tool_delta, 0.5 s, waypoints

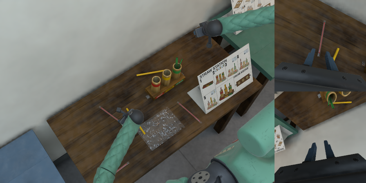R 347 1444 1190, -22 81 55, -92 1 -38, 26. L -94 1782 798, -41 85 34, 64 0 77, 34. Base. Camera 1876, 0 87 48, 100 0 0

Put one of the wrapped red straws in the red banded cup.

R488488492496506497500 L491507510502500497500 B500500500
